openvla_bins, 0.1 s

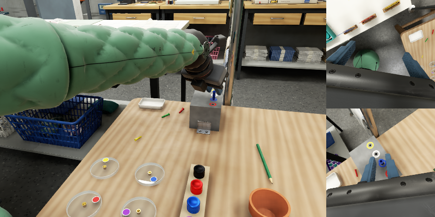R 152 -57 694, 45 37 82, 78 28 -56, 23. L -191 -422 878, 3 87 49, 59 38 -71, 110. Camera 407, -3 -87 -49

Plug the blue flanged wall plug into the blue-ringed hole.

129 125 127 128 128 128 53 128 128 128 128 128 128 255
